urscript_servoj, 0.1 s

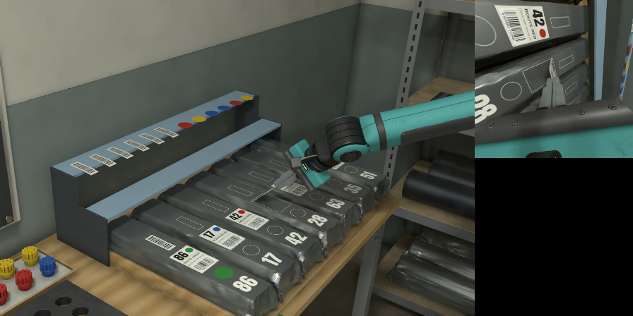R joints -15 -3 111 -36 39 145, 742 97 132, 65 -21 -73, 70 -22 68, 0. Camera 509 1312 782, 25 -87 -43, -95 -30 5
servoj([-0.2613, -0.0446, 1.9415, -0.6310, 0.6741, 2.5223])
rq_move(254)

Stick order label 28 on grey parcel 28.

servoj([-0.2429, -0.0142, 1.9193, -0.4275, 0.7714, 2.3554])
rq_move(255)
